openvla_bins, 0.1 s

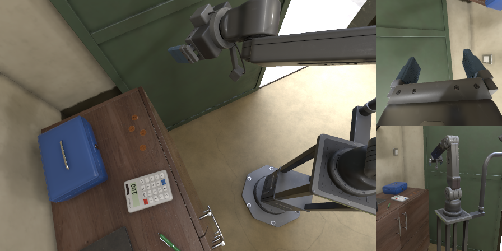R 3 -200 462, -60 -18 78, -54 81 -23, 94. Camera 860, -12 -39 -91

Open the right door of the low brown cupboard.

131 135 133 104 124 148 255
